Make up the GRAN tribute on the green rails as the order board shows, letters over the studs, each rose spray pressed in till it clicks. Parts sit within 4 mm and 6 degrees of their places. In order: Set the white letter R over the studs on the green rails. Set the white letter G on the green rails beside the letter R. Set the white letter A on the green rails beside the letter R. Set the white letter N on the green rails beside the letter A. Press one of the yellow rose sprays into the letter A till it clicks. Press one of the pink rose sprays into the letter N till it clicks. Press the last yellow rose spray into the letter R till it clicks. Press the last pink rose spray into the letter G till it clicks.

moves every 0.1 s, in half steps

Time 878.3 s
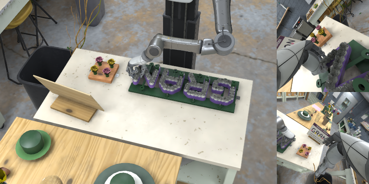C550 R436750642500600500461500408104t509490633i525612635m507613635r489613631e398714737 L479853576497598483596498472026t515472634i526430636m507429635r489454560e592799575

L504518500t500474492i498513496
L504516502t500474492
L502512502t500475492m500510496
Lt500475492
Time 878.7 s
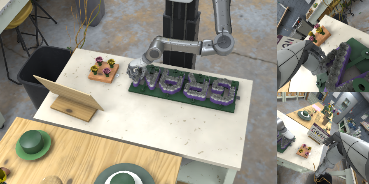C550 R436750642500600500461500408104t509490633i525612635m507613635r489613631e398714737 L479857576497599483596498472026t515472634i526430636m507429635r489454560e592801576

Lt500475492
Lt500475492
Lt500475492
Lt500481494i498510497m499508497
Lt500493498i499503499m500503499
Lt500501500i500499500m500499500
L502496502
L502494502i500499500m500499500
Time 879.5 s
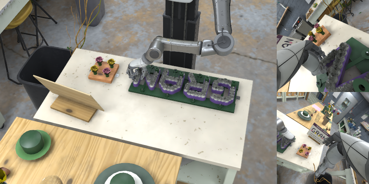C550 R436750642500600500461500408104t509490633i525612635m507613635r489613631e398714737 L479857576497599483596498472030t515474634i526428636m507428635r489454560e592801576

Lt500500499i500499500m500499500
L504492500t500502500i500497500m500497500
L504482500t499506500i500493500m500494500r500501503
L502470502t499508500i500491500m500491500r500502506
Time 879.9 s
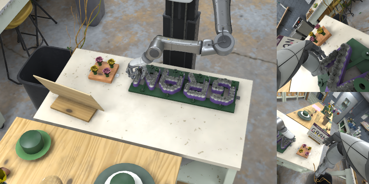C550 R436750642500600500461500408104t509490633i525612635m507613635r489613631e398714737 L479854575497598483596498472039t514477634i526423636m508423635r489454562e592800575

L498450502t499509500i500490500m499490500r500503507
L490434504502498500500t499505500r500502507
L462426509504492500500
L430430518506484500500r500500503
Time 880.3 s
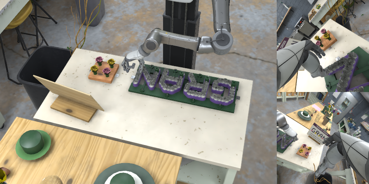C550 R436750642500600500461500408104t509490633i525612635m507613635r489613631e398714737 L474841577498599485597498476053t513484634i526415636m507414635r489457570e588795572

L401452524508480500500
L383474529508478500500
L377490531510476500500
L379496529510474502500
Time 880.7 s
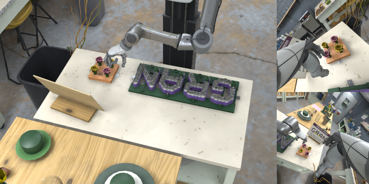C550 R435750642500600500461500408104t509490633i525612635m507613635r489613631e398714737 L449836582501600492600498492053t513484634i526415636m507414635r489457571e564795575

L381498529508474504500
L387500529508476504500
L399504527506480504500e399488551
L417508522504482504500
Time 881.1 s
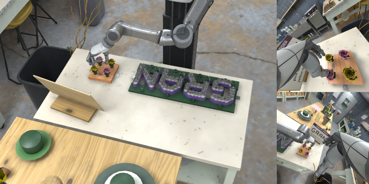C550 R436750642500600500461500408104t509490633i525612635m507613635r489613631e398713737 L426837588501600498600499508053t513484634i526415636m507414635r489457571e541793585

L442514513502486504500
L464518509502492504500
L486514504
hold
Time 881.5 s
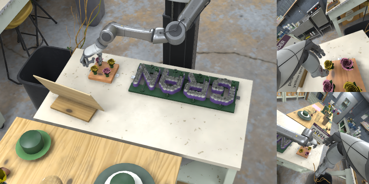C550 R436750642500600500461500408104t509490633i525612635m507613635r489613631e398713737 L419840590500600500599500513053t513484634i526415636m507414635r489457571e533793592

hold
L504498500
L502500500
L502512502e494492498
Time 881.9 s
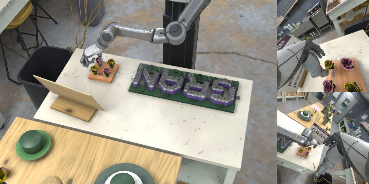C550 R436750642500600500461500408104t509490633i525612635m507613635r489613631e398713737 L419841590500600500599500513053t513484634i526415636m507414635r489457571e533794592

L502526502500498500500e494488496
L504532500e494496500
L504530500500500500500
L504528502
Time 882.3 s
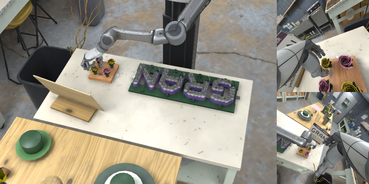C550 R436750642500600500461500408104t509490633i525612635m507613635r489613631e398713737 L419847590500600500599500514053t513484634i526415636m507414635r489457571e533793591

L502522502e494500506
L502514502e494496502
Le496496502
hold
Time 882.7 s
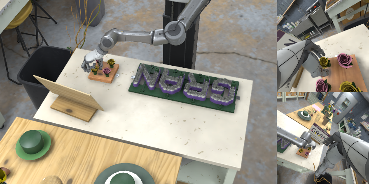C550 R436750642500600500461500408104t509490633i525612635m507613635r489613631e398713737 L419850590500600500599500514053t513484634i526415636m507414635r489457571e532793592

hold
Lt500498500i499503500m500502500
Lt501494500i499506500m500505500
Lt501491500i500509500m500508500
Lt502490500m500510500
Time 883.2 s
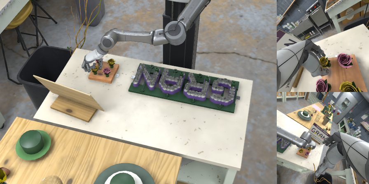C550 R436750642500600500461500408104t509490633i525612635m507613635r489613631e398713737 L419850590500600500599500514043t514479634i525421636m507419635r489457571e532793592

Lt501496500i500506500m500505500
Lt500502500i500501499
Lt501491498i499506498m500503498
Lt502481496i499510498m500507498r500500497
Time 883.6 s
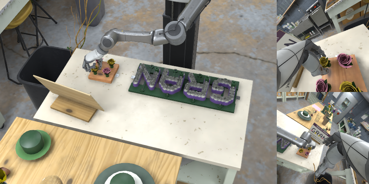C550 R436750642500600500461500408104t509490633i525612635m507613635r489613631e398713737 L419850590500600500599500514038t514478634i526423635m507424635r489457571e532793592

L504494502t503473493i498513497m500510497
L504482502t502475493r500500497
L504464500t502475493i498514496m500511496r500500497
L508440500t502476494r500500497
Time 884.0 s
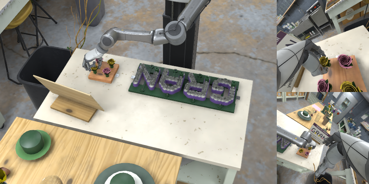C550 R436750642500600500461500408104t509490633i525612635m507613635r489613631e398713737 L419847590500600500599500514036t514475634i526423635m507424635r489457567e533792591

L518420500500502500500t502476494i499515497r500499497
L548414497500506500500t502476494r500499497
L582418490500508500500t502475493i498514497r500499497e568472438
L612446485500510500500t502475494r500499497e596484436
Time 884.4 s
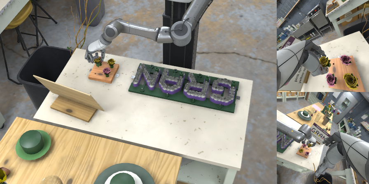C550 R435750642500600500461500408104t509490633i525612635m507613635r489613631e398713737 L427831589499600499599501510036t514476634i527424636m507425635r489456563e542787581

L630472483502512498500t502475494
L638492483502514498500t502475494r500499499
L638498485502516498500t502475493r500498499
L636500487502516498500t502475493
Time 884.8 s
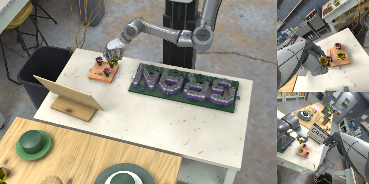C550 R436750642500600500461500408104t509490633i525612635m507613635r489613631e398713737 L454827585499600499600501501036t514476634i526424636m507425635r489454561e567787571

L638500485502514498500t502475493
L638500485502514498500t502475493
L640502485502514498500t502475493
L640500483502514498500t502475493
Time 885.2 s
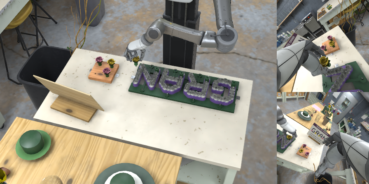C550 R436750642500600500461500408104t509490633i525612635m507613635r489613631e397714737 L482827582499600500600501491036t514476634i526424636m507424635r489453560e595786568

L638500483500514498500t502475493
L638500485500514498500t502475493
L638502485502514498500t502475493
L636502485502514498500t502475493e623436531
